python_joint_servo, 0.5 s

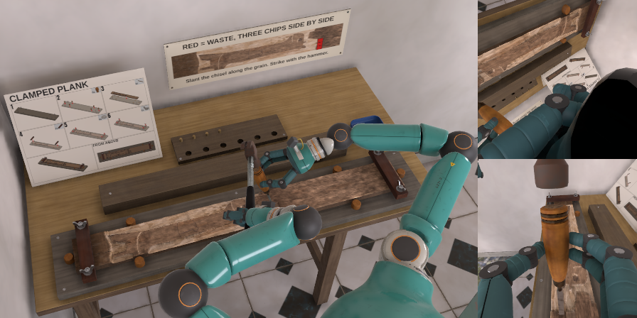R joints 120 116 -88 123 156 -30 33, 510 -232 202, 51 77 -38, 83 -55 -1, 24, tips 0 -22 145, 12 19 146, -12 20 146. L joints 152 36 -76 115 -105 105 147, 468 -51 258, 80 5 -60, 44 62 65, 0, tips 0 3 139, 12 33 61, -12 32 60. Torso joints 335. Base. Camera -7 528 1376, 40 -50 -77, -78 -62 0
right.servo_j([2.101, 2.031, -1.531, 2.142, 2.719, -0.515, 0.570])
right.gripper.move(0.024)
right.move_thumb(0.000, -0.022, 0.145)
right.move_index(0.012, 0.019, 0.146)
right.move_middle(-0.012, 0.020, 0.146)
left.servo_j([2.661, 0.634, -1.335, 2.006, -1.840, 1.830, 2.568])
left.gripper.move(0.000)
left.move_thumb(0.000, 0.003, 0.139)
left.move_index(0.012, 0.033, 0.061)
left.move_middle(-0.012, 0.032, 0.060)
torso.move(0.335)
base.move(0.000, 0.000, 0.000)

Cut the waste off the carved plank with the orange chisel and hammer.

right.servo_j([2.097, 2.029, -1.539, 2.144, 2.729, -0.508, 0.552])
right.gripper.move(0.009)
right.move_thumb(0.000, 0.007, 0.131)
right.move_index(0.012, -0.003, 0.137)
right.move_middle(-0.012, -0.003, 0.137)
left.servo_j([2.659, 0.640, -1.329, 2.015, -1.847, 1.826, 2.583])
left.move_thumb(0.000, -0.002, 0.138)
left.move_index(0.012, 0.009, 0.024)
left.move_middle(-0.012, -0.012, 0.019)
